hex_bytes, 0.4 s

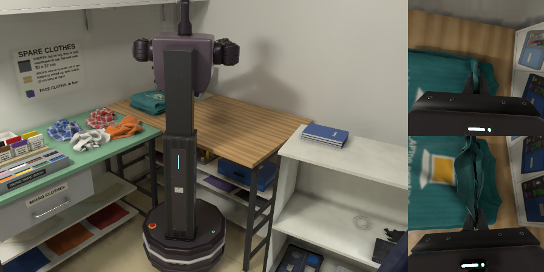R -154 784 2292, -31 88 37, 63 -10 77, 7. L -310 784 2418, -21 92 33, 62 -13 77, 9. Base. Camera 1661, 1 43 90, 100 -2 0

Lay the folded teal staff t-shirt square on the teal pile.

7C588D84081680080BA1C7D289784980A7FE801A38800800800
